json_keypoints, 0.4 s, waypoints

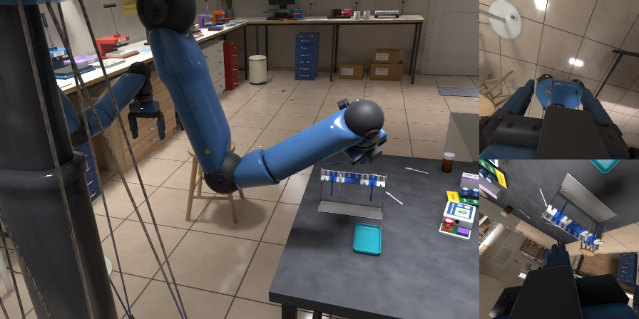R 246 -618 167, 72 -8 -68, -40 76 -51, 3. L 523 96 82, 0 0 -100, 0 -100 0, 94. Base. Camera -682 -539 581, 88 22 -42, 23 -97 -4
{"right": {"points": [159.2, -608.4, 249.5, 250.7, -626.2, 173.1, 241.6, -609.2, 161.5]}, "left": {"points": [522.9, 96.0, 202.5, 522.9, 39.0, 82.4, 522.9, 153.0, 82.5]}, "base": [0.0, 0.0, 0.000]}

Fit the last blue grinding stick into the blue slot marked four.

{"right": {"points": [113.1, -581.1, 183.9, 211.3, -599.6, 116.8, 211.1, -579.8, 114.1]}, "left": {"points": [523.5, 95.7, 202.2, 523.4, 38.7, 82.2, 523.4, 152.7, 82.2]}, "base": [0.4, 0.1, 0.000]}
